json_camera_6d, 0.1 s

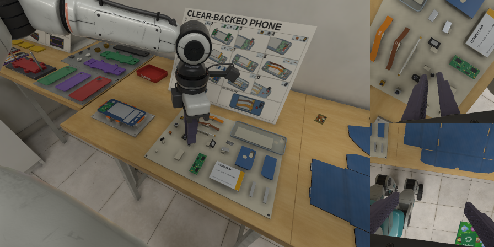R 367 89 36, 0 70 72, 88 34 -33, 128. L 14 34 510, 0 70 72, 21 70 -68, 18. Base. Head 28 46. Camera 1287, 0 -70 -72
{"right": {"position": [0.367, 0.089, 0.036], "rotation": [0.470, -0.634, 0.614, 0.883, 0.337, -0.327], "gripper": 0.128}, "left": {"position": [0.014, 0.034, 0.510], "rotation": [0.978, -0.149, 0.148, 0.210, 0.703, -0.679], "gripper": 0.018}, "base": [0.000, 0.000, 0.000], "head": [0.489, 0.801]}

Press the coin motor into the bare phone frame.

{"right": {"position": [0.367, 0.089, 0.036], "rotation": [0.470, -0.634, 0.614, 0.883, 0.337, -0.327], "gripper": 0.128}, "left": {"position": [0.014, 0.036, 0.511], "rotation": [0.934, -0.254, 0.250, 0.357, 0.672, -0.649], "gripper": 0.018}, "base": [0.000, 0.000, 0.000], "head": [0.488, 0.801]}
